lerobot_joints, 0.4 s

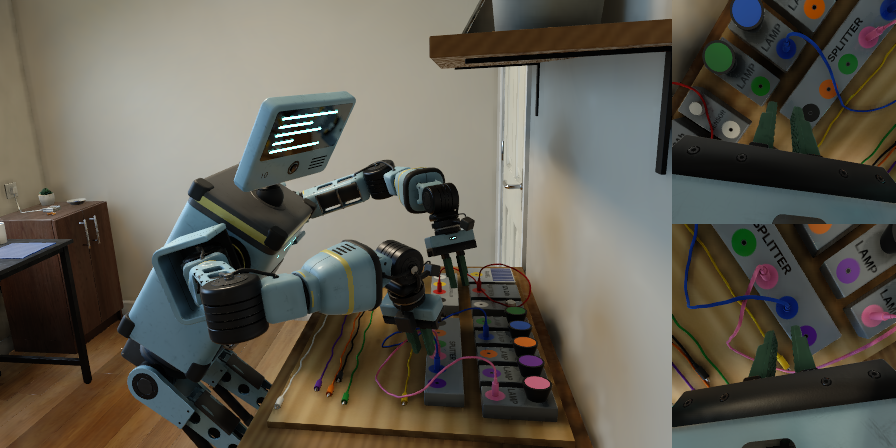R joints 141 63 -100 107 102 -73 -26, 538 -291 108, 19 27 -94, 93 -37 8, 19. L joints 142 13 -101 77 106 -67 -5, 613 -18 144, 21 -28 -94, -91 -40 -8, 19. Torso joints 290. Base. Camera 587 -1313 631, -20 95 -25, 98 19 -6
{"right_j1.pos": 140.9, "right_j2.pos": 63.1, "right_j3.pos": -100.5, "right_j4.pos": 106.9, "right_j5.pos": 102.2, "right_j6.pos": -73.0, "right_j7.pos": -26.3, "right_grip.pos": 17, "left_j1.pos": 142.4, "left_j2.pos": 13.1, "left_j3.pos": -101.0, "left_j4.pos": 76.9, "left_j5.pos": 105.6, "left_j6.pos": -67.3, "left_j7.pos": -4.6, "left_grip.pos": 17, "t1.pos": 290.1, "forward.pos": 0.0, "left.pos": 0.0, "turn_left.pos": 0.0}

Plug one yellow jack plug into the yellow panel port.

{"right_j1.pos": 148.6, "right_j2.pos": 52.9, "right_j3.pos": -104.1, "right_j4.pos": 105.3, "right_j5.pos": 100.2, "right_j6.pos": -88.3, "right_j7.pos": -23.9, "right_grip.pos": 17, "left_j1.pos": 148.9, "left_j2.pos": 14.8, "left_j3.pos": -104.4, "left_j4.pos": 83.0, "left_j5.pos": 108.4, "left_j6.pos": -82.9, "left_j7.pos": -8.0, "left_grip.pos": 17, "t1.pos": 289.3, "forward.pos": 0.0, "left.pos": 0.1, "turn_left.pos": 0.0}
